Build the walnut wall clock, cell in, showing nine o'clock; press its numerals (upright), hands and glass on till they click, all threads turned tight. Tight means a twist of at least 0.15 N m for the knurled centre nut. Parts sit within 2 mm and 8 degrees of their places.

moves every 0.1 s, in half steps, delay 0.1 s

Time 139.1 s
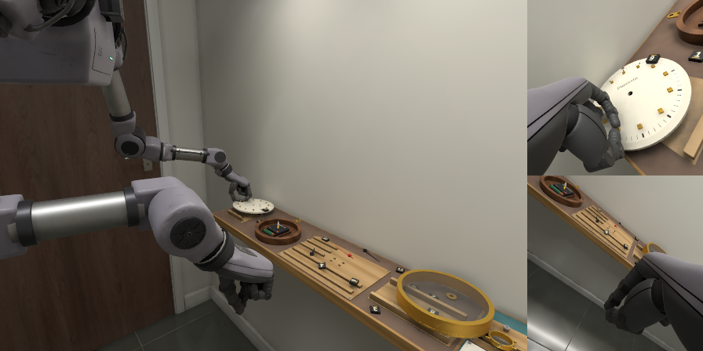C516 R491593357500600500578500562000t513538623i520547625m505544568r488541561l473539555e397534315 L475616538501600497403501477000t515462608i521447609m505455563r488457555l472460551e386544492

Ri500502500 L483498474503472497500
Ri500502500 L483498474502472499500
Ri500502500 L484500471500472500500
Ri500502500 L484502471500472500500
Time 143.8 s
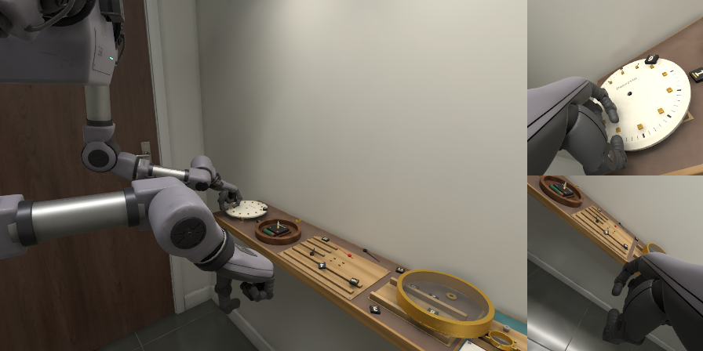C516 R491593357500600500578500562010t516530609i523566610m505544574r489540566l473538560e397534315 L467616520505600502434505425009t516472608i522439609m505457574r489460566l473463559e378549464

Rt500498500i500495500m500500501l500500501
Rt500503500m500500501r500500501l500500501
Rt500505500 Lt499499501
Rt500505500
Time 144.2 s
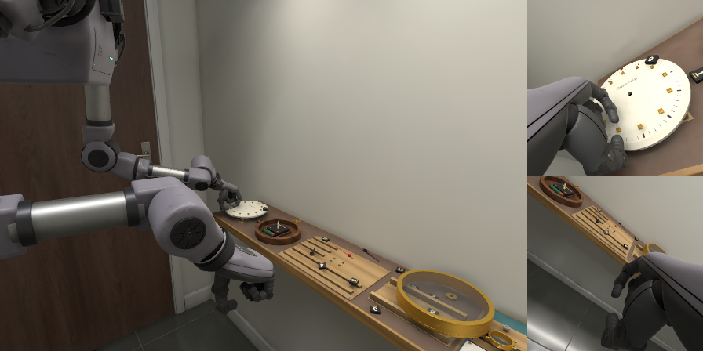C516 R491593357500600500578500562010t516527608i522561610m505543575r489540567l473537560e397534315 L466616520505600502434505425008t516471609i522439609m505457574r489460566l473463560e378549464

Rt500501499i500498499m500500499r500500499l500500499
Rt501503498i500495498m500500497r500500498l500500498 Lt500499501
Rt500501500i500501500m500500499r500500499l500500499 L500502500
Rt500501500i500500501 L500492500
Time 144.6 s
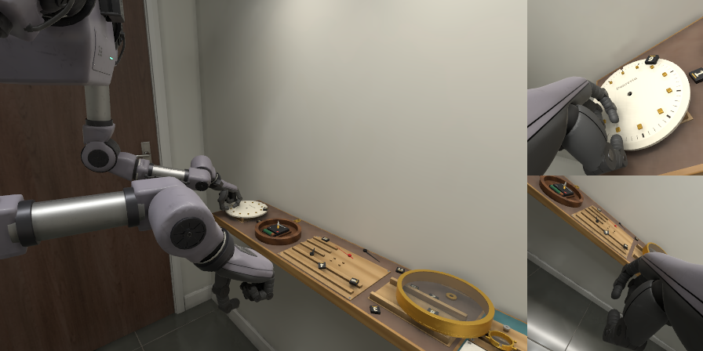C516 R491593357500600500578500562006t516531608i522559609m505543574r489540566l473537559e397534315 L467616520505600502434505425007t515470609i522439609m505457574r489460566l473463560e378549464

R503500503t499500501i500503501m500500502r500500501l500500501 L501482497
R514500518500492500500m500500501 L508470493t500499500
R528500535502484499500 L518464486500506500500
R541498548502476499500 L533468472500528500500t500499499
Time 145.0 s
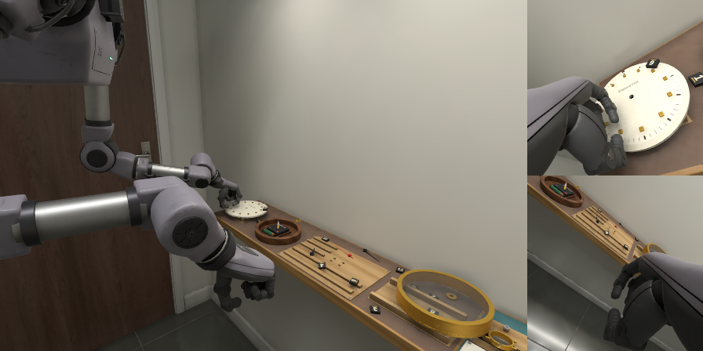C516 R492593358500600500577500564005t515532608i522561609m505543574r489540566l473537559e398536317 L467613519505600502434505425007t515470609i522439609m505457574r489460566l473463560e378549463

R545500553503470501500 L543476463500550500500t500499499
R543500553503468501500 L542484461500562500500
R539500548502468499500 L541488465500568500500
R533500542502470499500 L536490467500568500500
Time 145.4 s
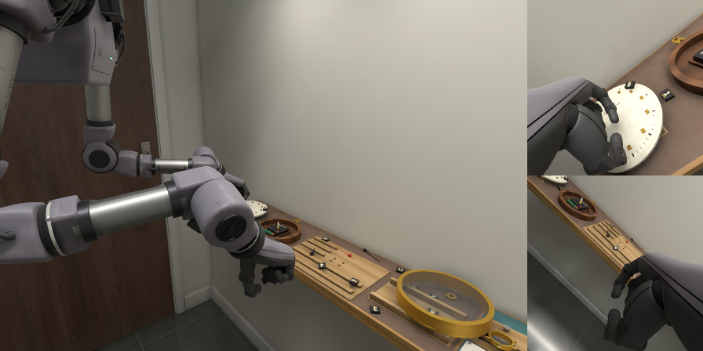C516 R502593370500600502561499579006t515531608i522561609m505543574r489540566l473537559e412544329 L476607511505600500412505452005t515468608i522439609m505457574r489460566l473463560e381549464

R531500543504470501500 L534492470500570500500
R530498541504470501500 L534492470500570500500
R528500541502470499500 L535492472497570499500
R528500539502472499500 L533492472497568499500
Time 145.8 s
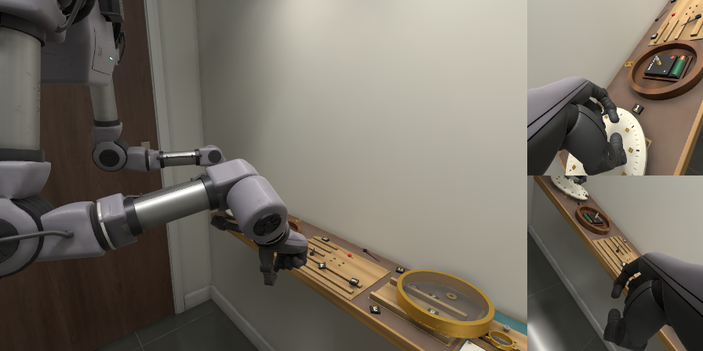C516 R507593378500600503544497590006t515531608i522561609m505543574r489540566l473537559e421547334 L482606505505600499400505494005t515468608i522439609m505457574r489460566l473463560e384549470

R526500542503474501500 L533494472498568501500
R530498545503472501500 L537494467498568501500
R533500548502472499500 L541492465498568501500
R538500557502474499500 L546490460500568500500
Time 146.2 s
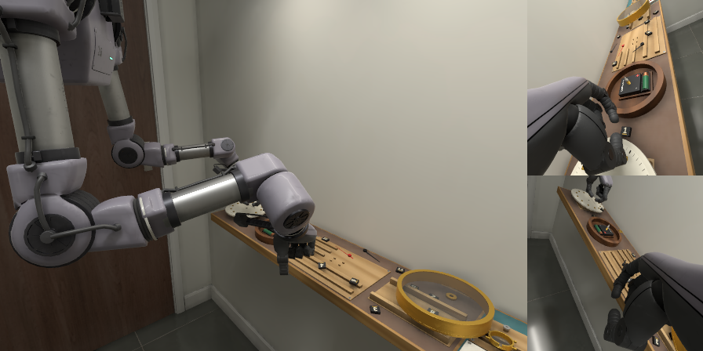C516 R513593388499600505523496597006t515531608i522561609m505543574r489540566l473537559e435549347 L490605498503600496412505547005t515468608i522439609m505457574r489460566l473463560e400548478

R541500567502476499500 L553490451500562500500
R550498582 L565488441498540501500
R555498589500494500500 L572486436
R553500592 L569486435
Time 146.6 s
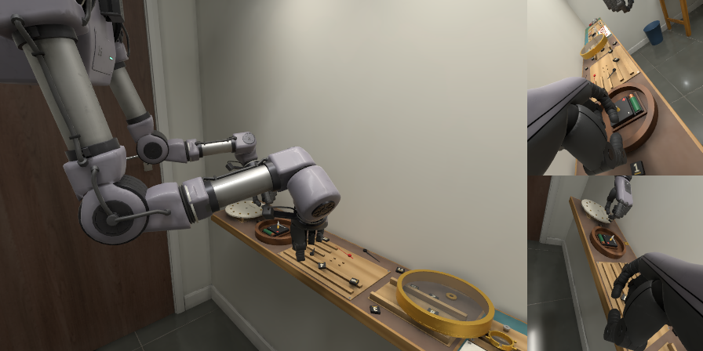C516 R523593403498600506509495599006t515531608i522561609m505543574r489540566l473537559e447546364 L502602488502600495434505575005t515468608i522439609m505457574r489460566l473463560e418544473

R556500593 L570486431
R556498595 L572486432
R551498591 L569486435
R533502582 L560488445
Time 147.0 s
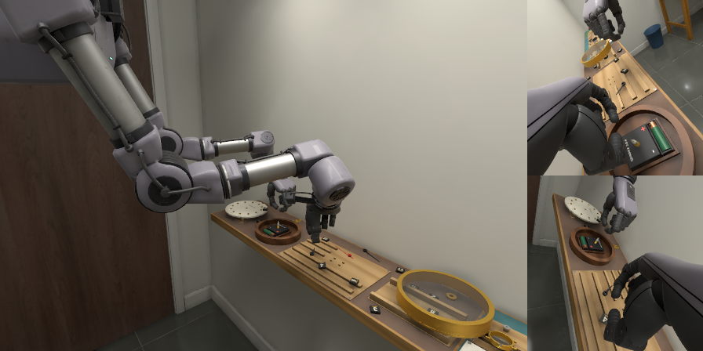C516 R534593423498600505509495599006t515531608i522561609m505543574r489540566l473537559e460539379 L517600474501600494433505574005t515468608i522439609m505457574r489460566l473463560e432539464

R518506568 L548490455
R505516542 L536494467
R501522521 L525496475
R497518505 L512496486
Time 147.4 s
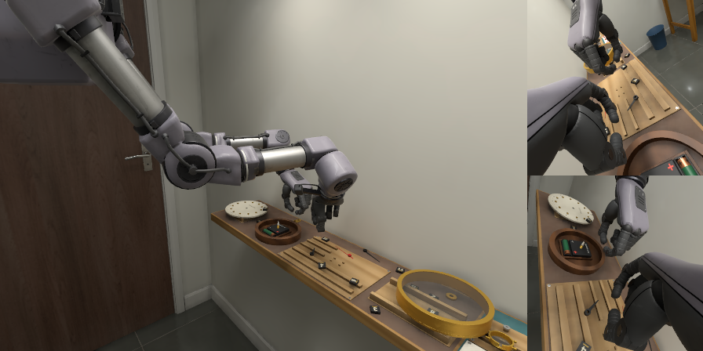C516 R537595435498600505509495599006t515531608i522561609m505543574r489540566l473537559e464535386 L526598466501600494433505574005t515468608i522439609m505457574r489460566l473463560e438535461

hold
hold
L501502502
hold
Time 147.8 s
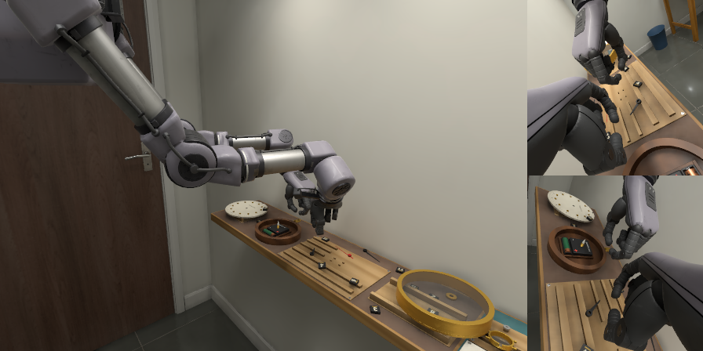C516 R537597435498600505509495599006t515531608i522561609m505543574r489540566l473537559e464534386 L527597464501600494433505574005t515468608i522439609m505457574r489460566l473463560e439534460

hold
B500501501
B499506509
B496516524
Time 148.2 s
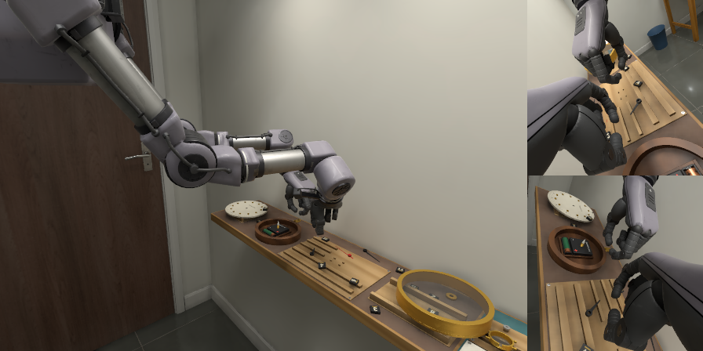C516 R537597436498600505509495599006t515531608i522561609m505543574r489540566l473537559e464534387 L527597464502600494433505574005t515468608i522439609m505457574r489460566l473463560e439534461

B492527542
B489537556
B487544566
B487546569
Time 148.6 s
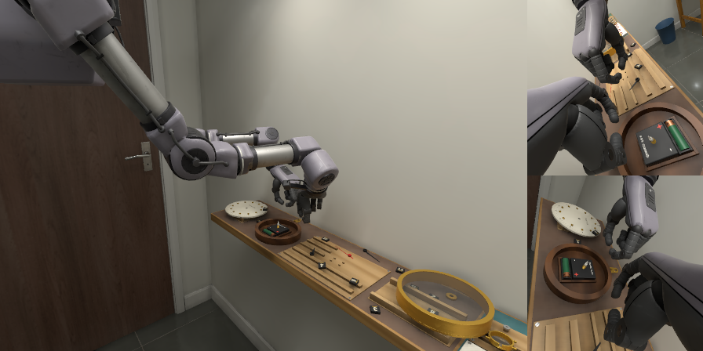C516 R525597463497600505496495600006t515531608i522561609m505543574r489540566l473537559e457534409 L512597491502600495424505565005t515468608i522439609m505457574r489460566l473463560e421534478

B487545568
L501500496 B488541563
B490533551
B493525538
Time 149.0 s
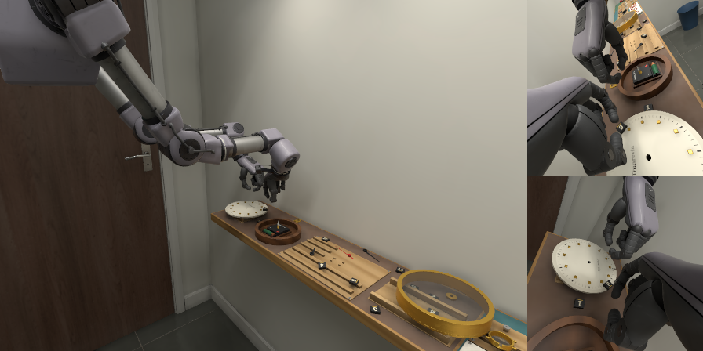C516 R503597499497600505479495598006t515531608i522561609m505543574r489540566l473537559e448534429 L485597523503600495414505551005t515468608i522439609m505457574r489460566l473463560e402534493

B496514521
hold
hold
hold
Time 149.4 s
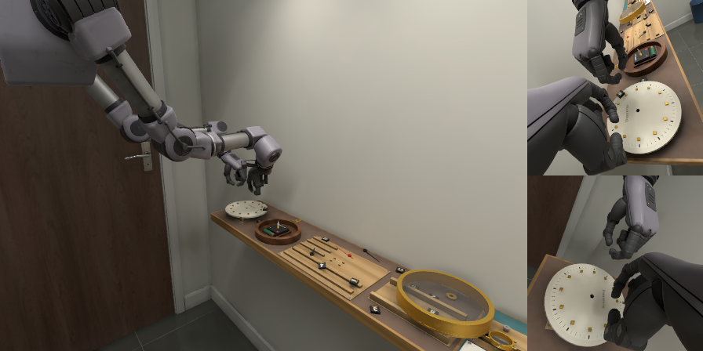C516 R491597512496600504472495596006t515531608i522561609m505543574r489540566l473537559e442534439 L472597535504600495411505545005t515468608i522439609m505457574r489460566l473463560e391534499

hold
hold
hold
hold
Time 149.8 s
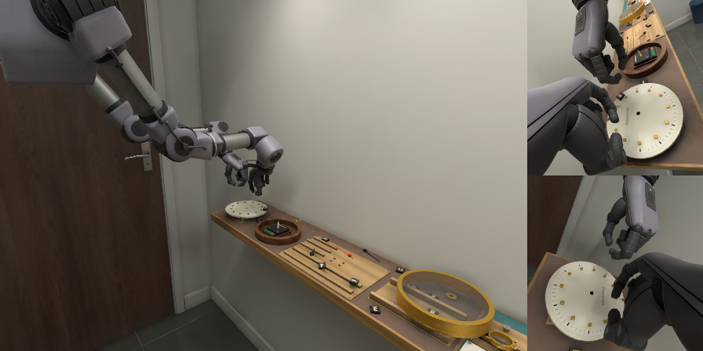C516 R492597511496600504472495596006t515531608i522561609m505543574r489540566l473537559e442534438 L473597534503600495411505545005t515468608i522439609m505457574r489460566l473463560e392534498

R500502500 L500502500
R501518497 L502518499
R501536497 L501536497
R503552497 L501552497
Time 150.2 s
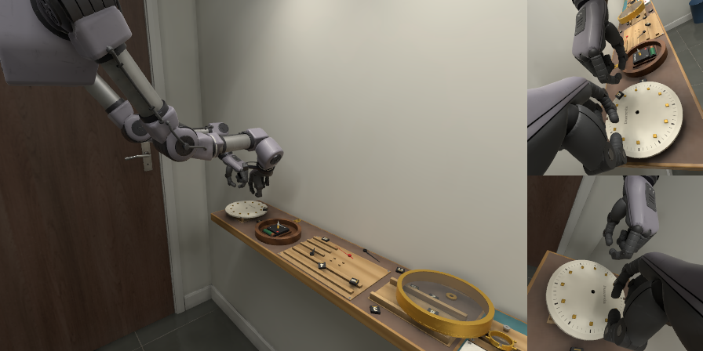C516 R492600511496600504472495596006t515531608i522561609m505543574r489540566l473537559e442534438 L473600534503600495411505545005t515468608i522439609m505457574r489460566l473463560e392534499

R503558497 L503560497
R503552495500502500500 L503552497500502500500
R503540495 L503540497
R499522498 L500520500
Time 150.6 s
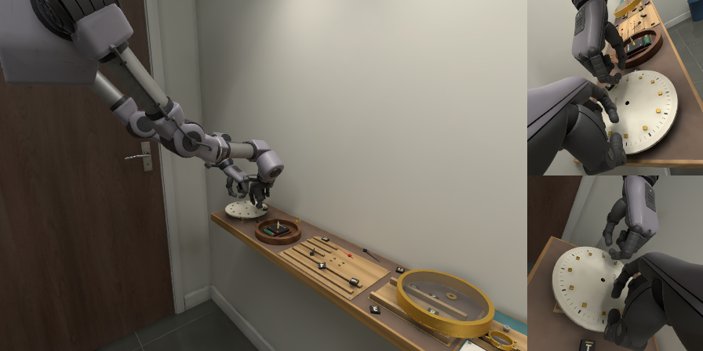C516 R493611510496600504473495596006t515531608i522561609m505543574r489540566l473537559e447532439 L473611533503600495411505546005t515468608i522439609m505457574r489460566l473463560e395531503

L500508500
L500500500
R500500500
hold
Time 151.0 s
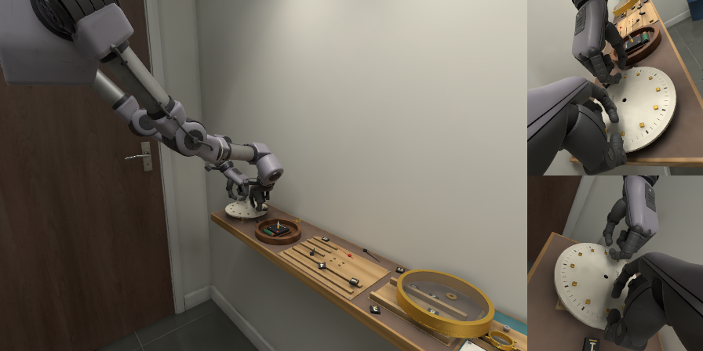C516 R493612510496600504473495596006t515531608i522561609m505543574r489540566l473537559e448531440 L473613533503600495411505546005t515468608i522439609m505457574r489460566l473463560e396530504

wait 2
R500504500 L501504502
R500508500 L501508502
R501512502 L501512502
R501512502 L500512500
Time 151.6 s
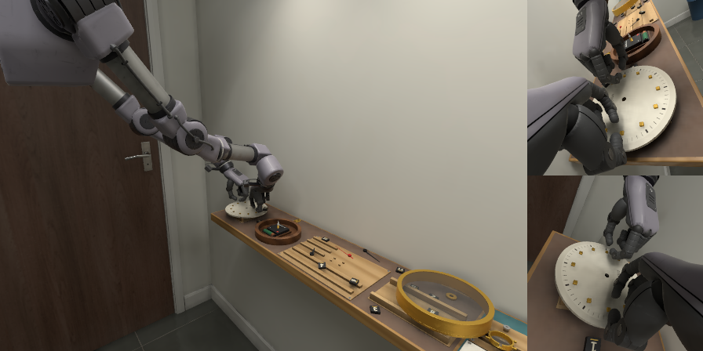C516 R493613510496600504473495596006t515531608i522561609m505543574r489540566l473537559e449531440 L473614534503600495411505546005t515468608i522439609m505457574r489460566l473463560e397529505

R500514500 L500512500
R500512500 L500512500
R500508500
R500504500 L500504500
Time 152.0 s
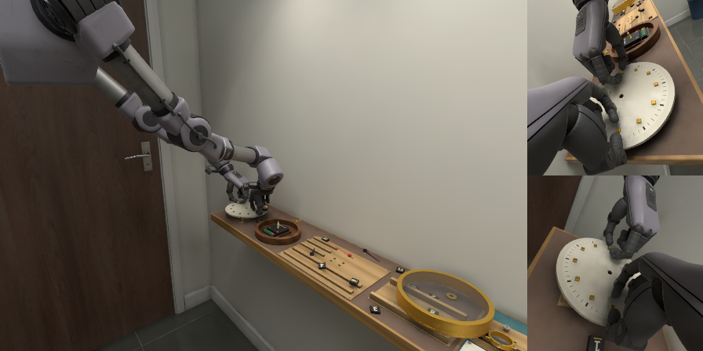C516 R493616510496600504473495596006t515531608i522561609m505543574r489540566l473537559e451529441 L473616534503600495411505546005t515468608i522439609m505457574r489460566l473463560e399527507

hold
hold
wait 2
Rt501500501 L500502500
hold
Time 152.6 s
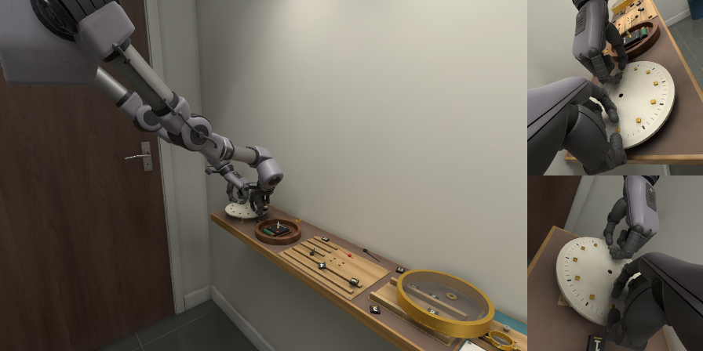C516 R493616510496600504473495596005t515532608i522561609m505543574r489540566l473537559e451528441 L474616534503600495411505546005t515468608i522439609m505457574r489460566l473463560e399526508

hold
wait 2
Rt500503500i500497500 Lt500498500i500503500
Rt500504500i500495500 Lt500496500i500504500
Rt500504500 Li500504500
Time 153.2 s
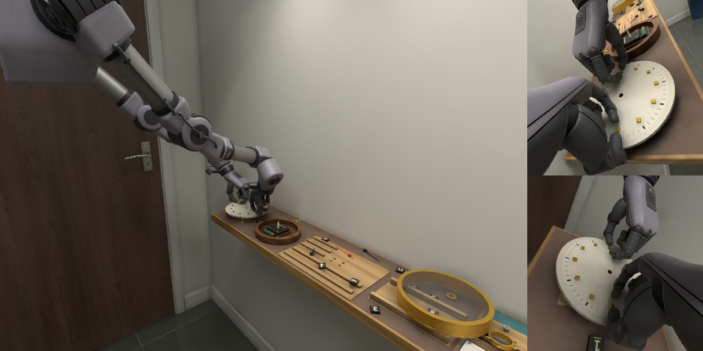C516 R493616510496600504473495596003t516533608i522560609m505543574r489540566l473537559e451528441 L474616534503600495411505546004t515467608i522441609m505457574r489460566l473463560e399526508

Rt500503500i500495500 Lt500497500i500505500
Rt500498500i500495500 Lt500497500i500505500
Ri500495500 Li500505500
Rt500499500i500499500 Lt500497501i500504500
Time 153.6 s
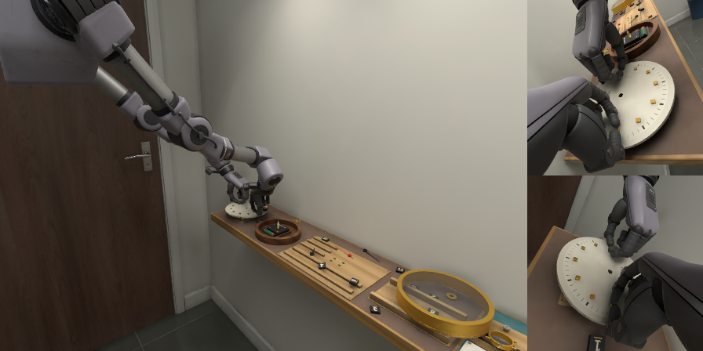C516 R493616510496600504473495596000t516534608i521552610m505543574r489540566l473537559e451528441 L474616534503600495411505546000t515463608i521447610m505457574r489460566l473463560e399526508

Rt500503499i500498498m500500499r500500499l500500499 Lt500500499i500502499
Rt501507498i500496497m500500497r500500497l500500498 Lt501497498i500504497m500500498r500500498l500499498
Rt501507498i500495497l500500497 Lt501495497i500506496m500500497r500500497l500500497
Rm500500497r500500497 Li500505496m500500497
Ri500494496m500500497r500500497l500500498 Lt501493497i499507496m500500497r500500497l500500498
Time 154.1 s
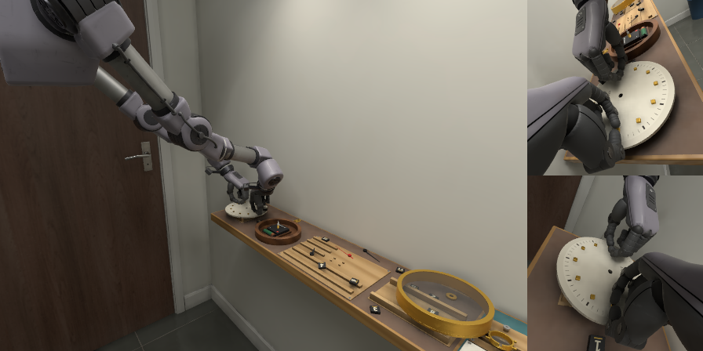C516 R493616510496600504473495596000t516536608i521552609m505543572r489540563l473537557e451528441 L474617534503600495411505546000t515463608i521447610m505457572r489460564l473462557e399526508

Rt501507497m500500497l500500498 Lm500500497r500500497l500500498
Rm500500497r500500497l500500498 Lm500500497l500500498
Lt501494498i500506497m500500497r500500497l500500498
Rm500500497r500501497l500501498 Lt501496499i500504498m500500497l500499498
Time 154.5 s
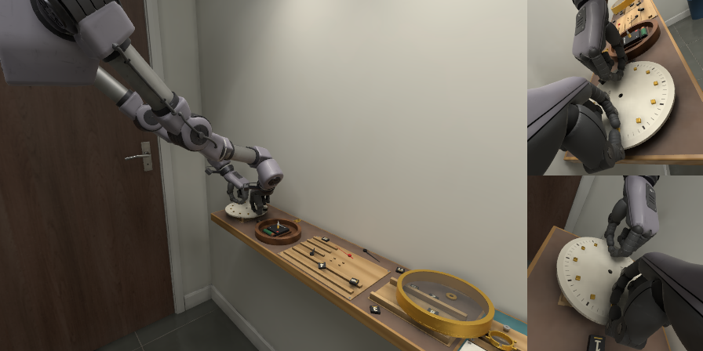C516 R493616510496600504473495596000t516536608i521552609m505543567r489540559l473537555e451528441 L474617534503600495411505546000t515463608i521447610m505457567r489460560l473462555e399526508

Lt501497499i500503498m500499498r500499498
R500496500m500500497r500501498l500501498 L500496500t501496498i500504497l500499499
R500484500 L500484500t501495498i500505497m500499499r500499499l500499499
R500472500 L500470500t501497499i500503498
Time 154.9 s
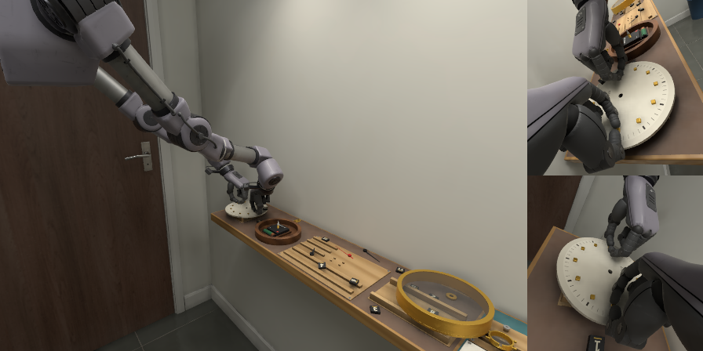C516 R493615510496600504473495596000t515536608i521552609m505543564r488541557l473539552e450529441 L474615534503600495411505546000t515463608i521447610m505456565r488459558l473461553e398527507

R497464499m500501499r500501499l500501499 L499464498m500500501r500499500
R498464501 L500464500r500500501l500500501
R500470500 L500468500i500504497
R500480500 L500478500t501496498
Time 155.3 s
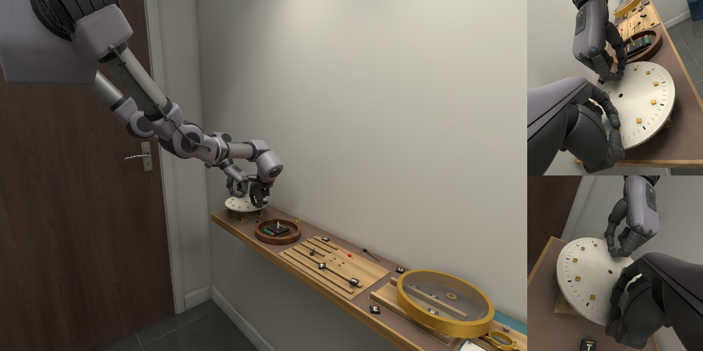C516 R492608510496600504473495596000t515536608i521552609m505544563r488542556l472539551e445533439 L473608534503600495411505546000t515463608i521447610m505456566r488458558l473461553e395532502

R502490499 Lt501495498i500505497m500500498r500499499l500500499
Lt501497499i500503498
Lm500500499
Lm500500501r500501501l500500501
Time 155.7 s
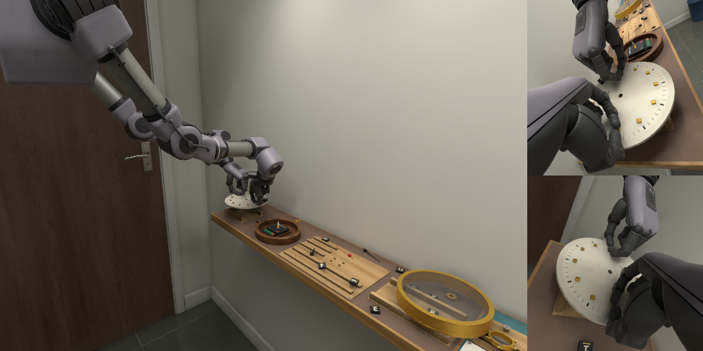C516 R493607510496600504473495596000t515536608i521552609m505544563r488542556l472540551e445533438 L473607534503600495411505546000t515463608i521447610m505456565r488458558l473461553e394532502

R500500500 Lm500500502
B500499500
B499492500
B498480500
B497466500
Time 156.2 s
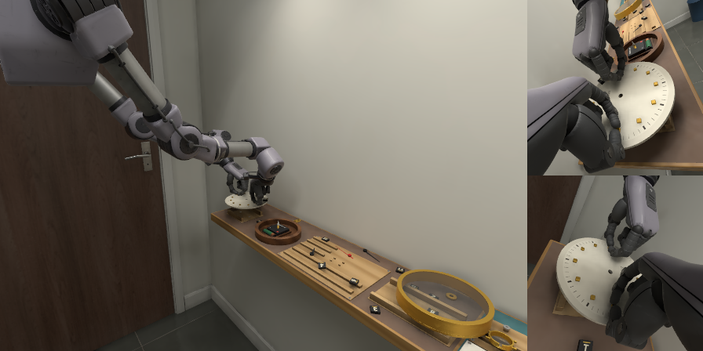C516 R493607509496600505473495596000t515536608i521552609m505544563r488542556l472540551e446533437 L474607533503600495411505546000t515463608i521447610m505456566r488459559l473461553e395532501

B495454500
B494444501
B494437501
B494436500
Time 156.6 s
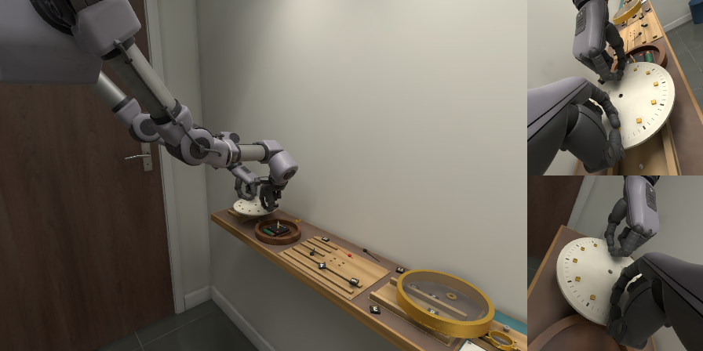C516 R506607489496600504473495596000t515536608i521552609m505544563r488542556l472540551e459533417 L487607513503600495411505546000t515463608i521447610m505456566r488459559l473461554e408532481

L503498501502500499500 B494438500
B494444501
L498500501 B495453501
B496465500
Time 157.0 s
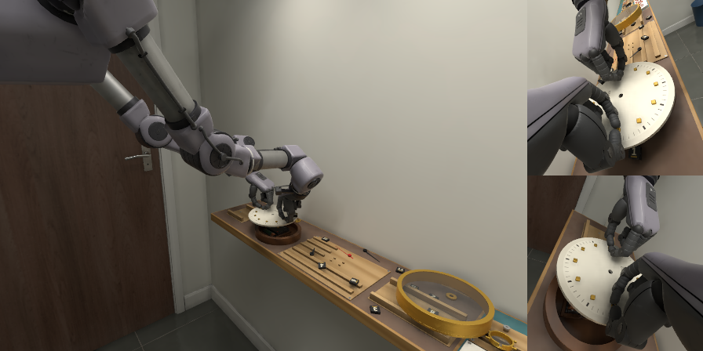C516 R519607471496600504472495596000t515536608i521552609m505544563r488542556l472540551e470533401 L500607494504600496411505546000t515463608i521447610m505456566r488459559l473461554e419532464

B498479500
B499493500
hold
hold
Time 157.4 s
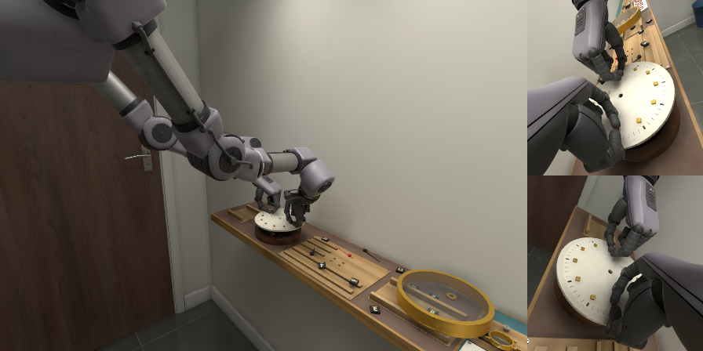C516 R523607465496600505472495596000t515536608i521552609m505544563r488542556l472540551e476533393 L504607489503600496411505545000t515463608i521447610m505456566r488459559l473461554e425532456

hold
hold
L500500500
hold
hold
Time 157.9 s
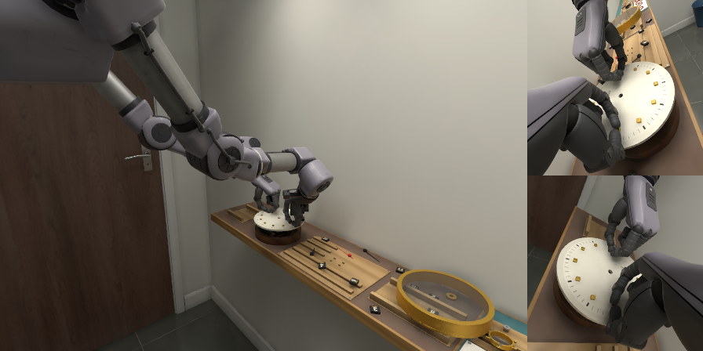C516 R523607465496600504472495596000t515536608i521552609m505544563r488542556l472539551e475533393 L504607489504600496411505545000t515463608i521447610m505456566r488459559l473461554e424532456

R499502503499500503500 L497502503499500503500
R496504508497500503500 L496504506497500503500
R498508507 L498508507
R499512503 L499514504
R499516498 L500516500
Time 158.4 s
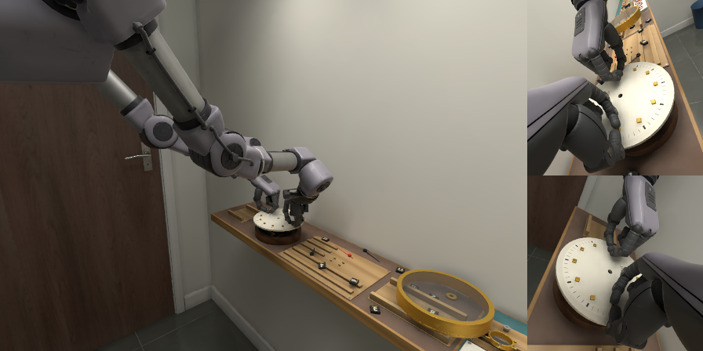C516 R522608466495600503472496596000t515536608i521552609m505544563r488542556l472540551e477532395 L503608489502600495411504545000t515463608i521447610m505456566r488459559l473461554e425531458

R500514500 L500514500
hold
R500502500 L498502501
hold
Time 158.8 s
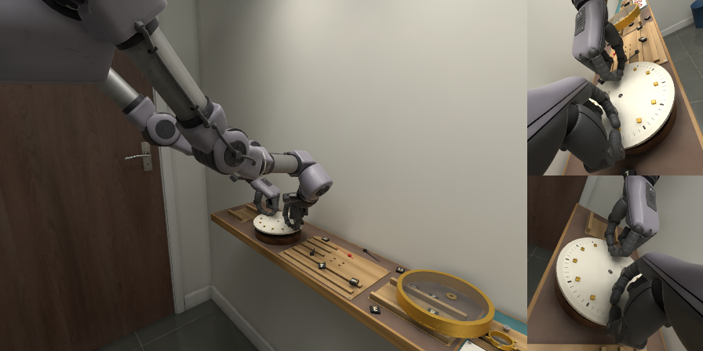C516 R522610466495600503472496596000t515536608i521552609m505544563r488542556l472540551e478531395 L503610489502600494411504545000t515463608i521447610m505456566r488459559l473461554e426530459

hold
Rt503507497i500494497m500501499r500501500l500501499
R500502500498500501500 L500504500499498503500
R500506500499500503500 L500506500
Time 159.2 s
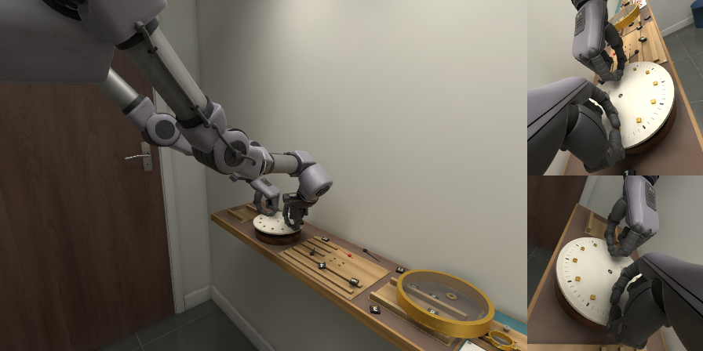C516 R522610466495600503472496596000t515536608i521552609m505545563r488542556l472540551e478531395 L503610489502600495411504545000t515463608i521447610m505456566r488459559l473461554e426530459

R501506502499500503500 L503506501498500501500
R500506500 L502506499
R500506500 L500506500
R500506500 L499506498
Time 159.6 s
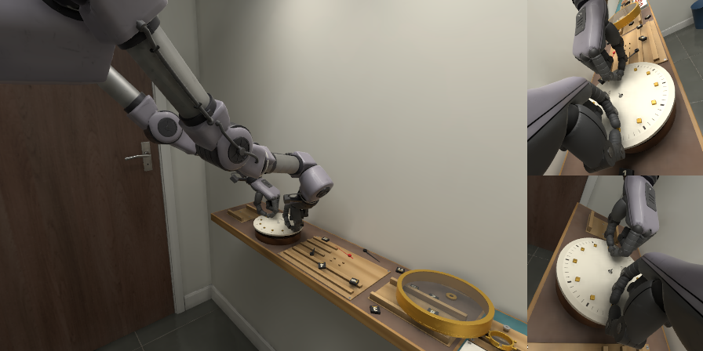C516 R522612466494600502472496596000t516537608i521553610m505545562r488543556l472540550e480529396 L503612489501600493411504545000t515463608i521447610m505456566r488459559l473461554e427528461

R500506500 L500506500
R500508500t500506498i500494497 L501508502
R500512500 L500510500
R500510500 L500508500
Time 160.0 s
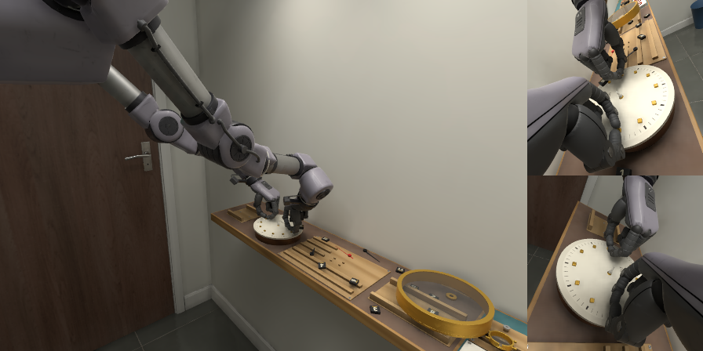C516 R522613466494600502472496596000t517540607i521550608m505545562r488543556l472540550e481528397 L503614489501600493411504545000t516463609i521447610m505456566r488459559l473461554e428528462

Rt500505498
hold
R500500500 L500500500t501496498i500503499
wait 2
Ri500495497
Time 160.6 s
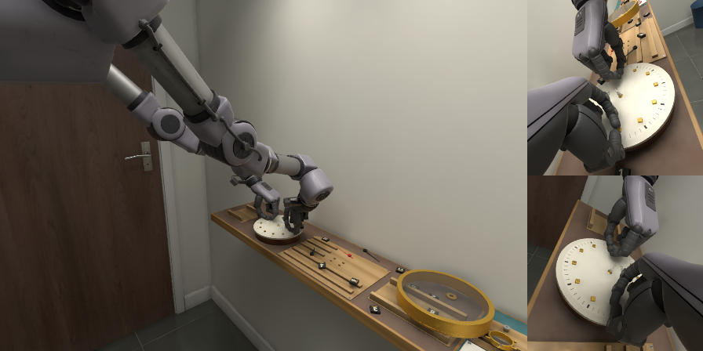C516 R522614466494600502472496596000t516540607i521550609m505545562r488543556l472540550e482527398 L503614489501600493411504545000t516463608i521447610m505456566r488459559l473461554e429527463

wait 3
R500502500500498500500 L497500499500498500500
hold
R500500500500498500500 L497502499500498500500
hold
hold
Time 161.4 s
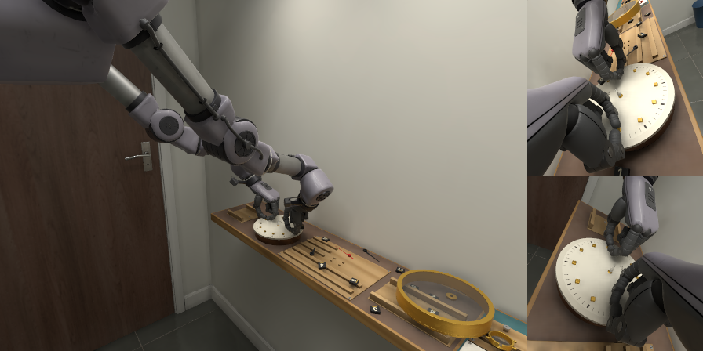C516 R522614466494600502471496596000t516540607i521550609m505545562r488543556l472540550e483527398 L503614489501600493410504544000t516463608i521447610m505456566r488459559l473461554e428528462

R499502498500502500500 L500500500500502500500
hold
R497502499500502500500 L503500501500502500500
R497500499500502500500t501505498 L503502501500502500500
